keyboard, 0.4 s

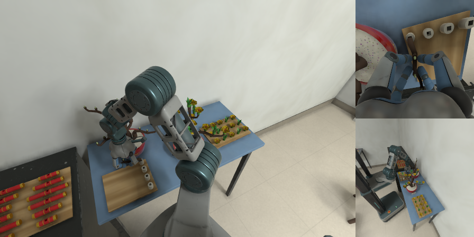R -240 714 449, 0 100 0, -54 0 -84, 25, tips 0 -21 158, 22 0 158, 0 23 157, -22 0 158. Base. Head -45 44. Camera 789, 0 69 72, 100 0 0

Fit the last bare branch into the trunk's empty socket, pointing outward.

> x19 thumb 0 3 -1 index -2 0 -1 middle 0 -5 0 ring 4 0 -1
